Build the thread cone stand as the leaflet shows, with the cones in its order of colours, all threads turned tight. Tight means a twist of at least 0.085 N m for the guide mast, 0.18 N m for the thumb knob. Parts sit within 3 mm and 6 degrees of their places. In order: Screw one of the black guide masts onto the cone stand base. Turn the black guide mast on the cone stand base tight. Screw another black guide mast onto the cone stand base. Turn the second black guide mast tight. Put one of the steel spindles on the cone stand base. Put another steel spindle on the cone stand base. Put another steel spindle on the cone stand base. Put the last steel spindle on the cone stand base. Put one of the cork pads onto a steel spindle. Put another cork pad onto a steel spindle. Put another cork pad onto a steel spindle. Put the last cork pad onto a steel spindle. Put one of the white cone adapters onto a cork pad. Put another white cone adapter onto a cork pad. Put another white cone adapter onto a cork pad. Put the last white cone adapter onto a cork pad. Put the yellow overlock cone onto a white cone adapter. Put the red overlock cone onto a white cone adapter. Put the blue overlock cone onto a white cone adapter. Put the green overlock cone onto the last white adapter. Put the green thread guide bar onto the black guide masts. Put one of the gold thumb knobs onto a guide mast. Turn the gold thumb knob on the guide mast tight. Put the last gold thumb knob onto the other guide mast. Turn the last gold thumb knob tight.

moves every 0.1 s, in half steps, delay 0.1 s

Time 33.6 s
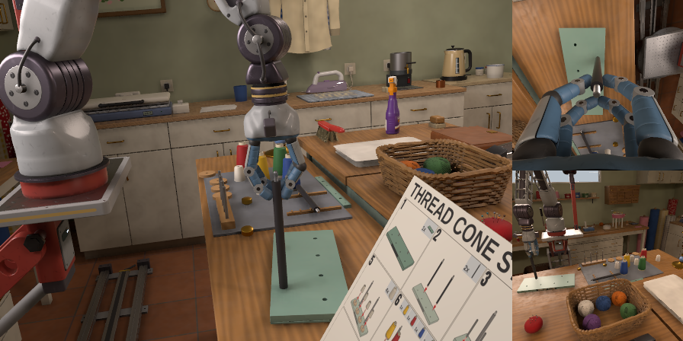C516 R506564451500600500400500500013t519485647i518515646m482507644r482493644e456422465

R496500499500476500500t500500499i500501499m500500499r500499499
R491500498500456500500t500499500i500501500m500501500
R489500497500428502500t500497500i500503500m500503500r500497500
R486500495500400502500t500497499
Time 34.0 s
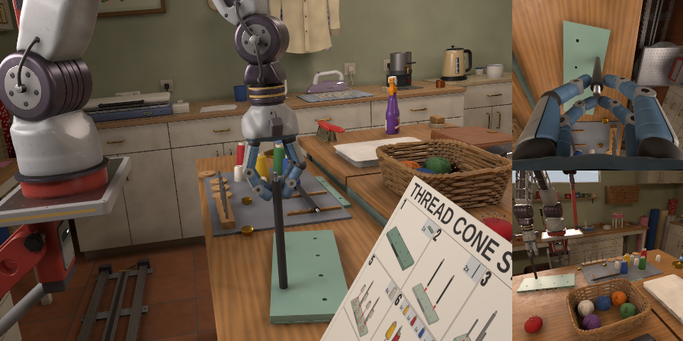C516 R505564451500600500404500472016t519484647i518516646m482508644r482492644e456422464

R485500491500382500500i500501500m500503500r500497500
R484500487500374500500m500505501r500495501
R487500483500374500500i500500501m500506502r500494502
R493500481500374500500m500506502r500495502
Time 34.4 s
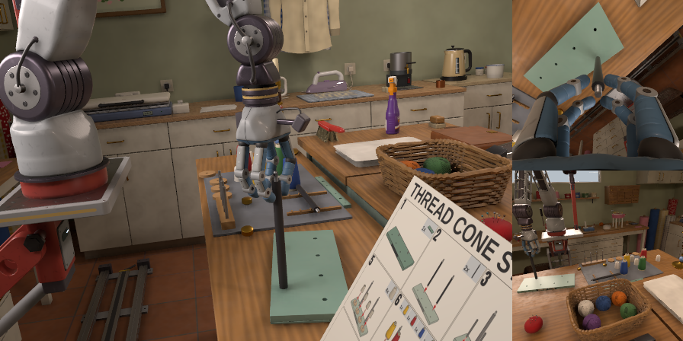C516 R502564448500600500466500406020t519482646i518517646m482514645r482485645e454421463

R497500480500374500500r500496502
R501500481498374500500t500501500
R505500480498374500500
R510500483500374500500
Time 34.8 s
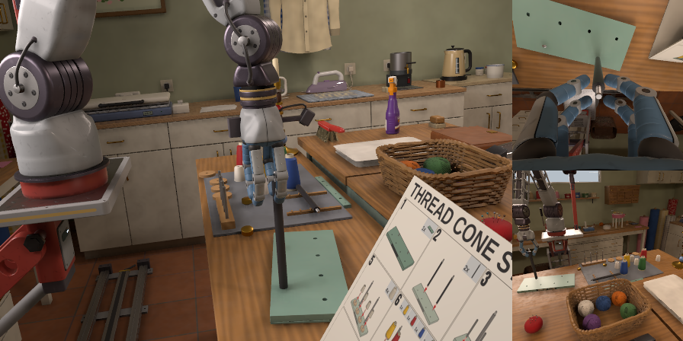C516 R502564445500600500541500409019t519482646i518517647m482517646r482483647e454422461

R513500484500374500500
R514500488500374500500m500501501
R516500492500374500500
R519500495500374500500m500501500
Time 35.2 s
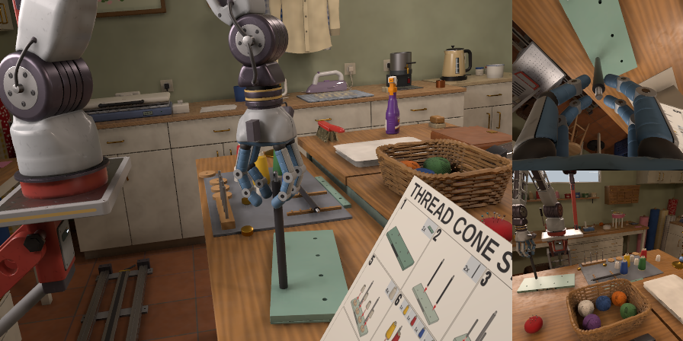C516 R505564442500600500599500483019t519483646i518517647m482518647r482483647e456423460

R519500501498374500500
R520500505498374500500
R518500508498374500500
R515500511500374500500
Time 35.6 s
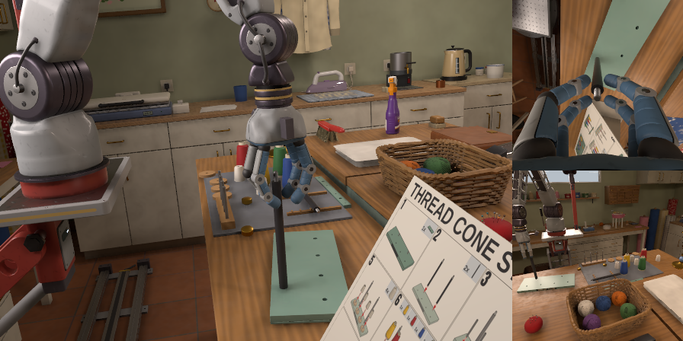C516 R509564443500600500583500556019t519483646i518517647m482518646r482483647e458424460

R512500516500374500500
R509500518500374500500
R505500519500374500500
R501500520498374500500
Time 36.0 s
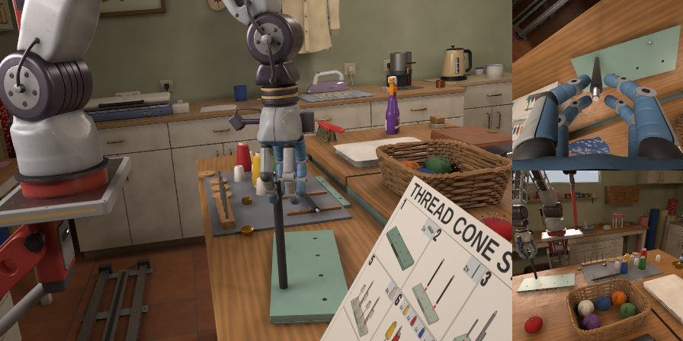C516 R511564446500600500510500600019t519483646i518517647m482518646r482483647e459424462

R497500519498374500500
R492500518500374500500
R491500515500386502500
R490500511500406500500
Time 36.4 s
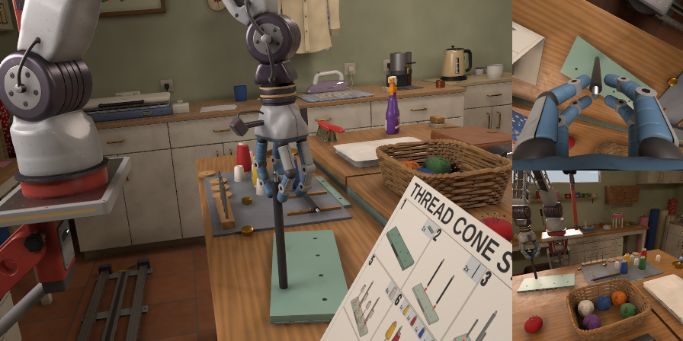C516 R510564450500600500432500573019t519483646i518517647m482518646r482483647e458423464

R491500506500438500500
R494500501500470500500
R500500502
hold
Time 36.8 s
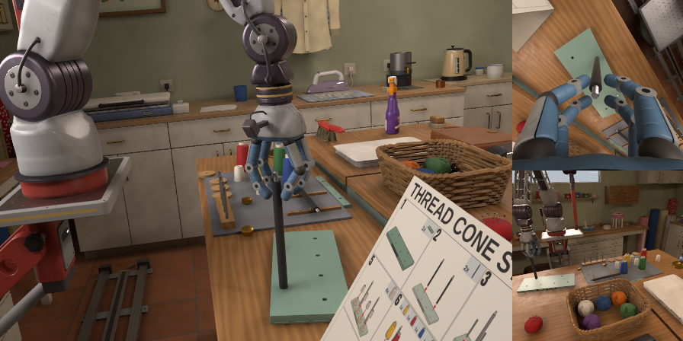C516 R508564451500600500414500551019t519483646i518517647m482518646r482483647e458423464

hold
R501500498500504500500i500498500m500499500r500502500
R501500498500508500500t500504500i500495500m500496500r500505500
R501500498500510500500i500495500r500505500
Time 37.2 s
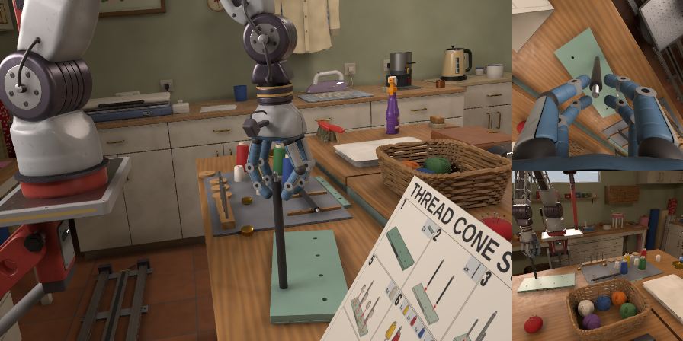C516 R509564450500600500416500554014t519484646i518515647m482516646r482485647e458423464

R502500500500510500500t500504500i500495500m500495500r500505500
R500500500500512500500t500499500i500499500m500495500
R502500500500514500500t500509496i500485494m500487495r500513494
R503500497500534500500t500519491i500473485m500476487r500525486
